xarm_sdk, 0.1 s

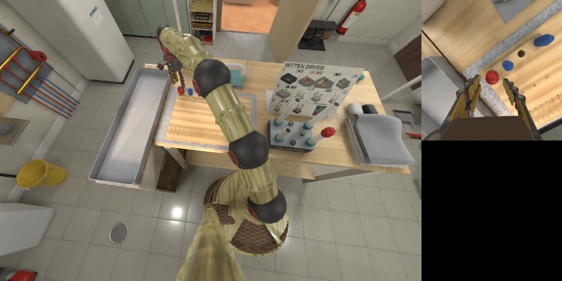R 696 438 117, 0 0 -100, -61 -80 0, 57. Base. Camera 37 200 796, 38 2 -92, 6 -100 0
arm.set_servo_cartesian([695.9, 437.9, 117.4, -180.0, -0.1, -37.3])
arm.set_gripper_position(365)
base.move(0.0, 0.0, 0.0)

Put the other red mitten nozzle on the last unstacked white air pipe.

arm.set_servo_cartesian([696.3, 438.3, 89.4, -180.1, -0.1, -37.3])
